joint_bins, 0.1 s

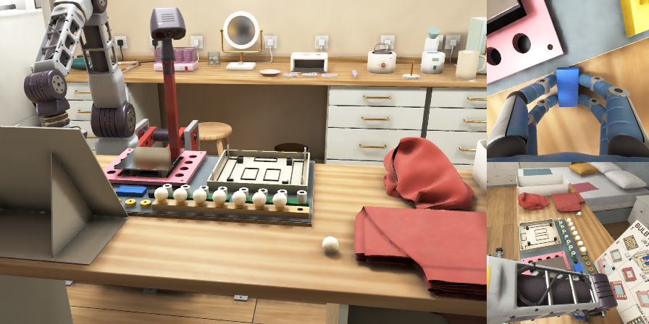R joints -4 8 121 13 51 15, 735 72 823, 1 17 -98, 94 -32 -5, 32, tips 18 -23 147, 18 24 147, -18 24 147, -18 -24 147. Torso joints 180. Base. Camera 1787 699 1314, -92 -15 -37, -16 99 -2

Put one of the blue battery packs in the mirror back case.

128 128 128 128 128 128 29 128 133 126 128 122 126 128 122 126 128 133 126 128 128 128 128
